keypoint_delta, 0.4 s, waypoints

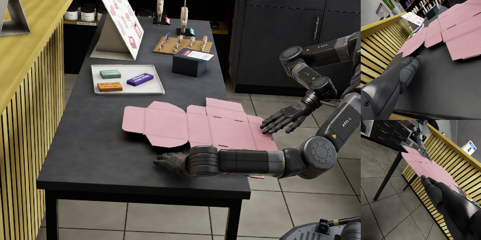R 424 860 1696, -26 95 -16, -81 -30 -50, 28, tips 56 104 74, 27 144 97, 4 149 107, -18 145 97, -39 121 88. L 63 847 1343, -10 97 23, 39 25 -89, 30, tips 56 -104 74, 27 -143 97, 5 -153 102, -18 -145 97, -39 -121 88. Base. Camera 1614, 3 43 90, 100 -7 0

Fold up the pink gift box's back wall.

R501512500504502503496500498t500500500i500500500m500505493r500500500l499502497 L496506524494497512498496504t500500500i500500500m500500500r500500500l500499499 B500500500
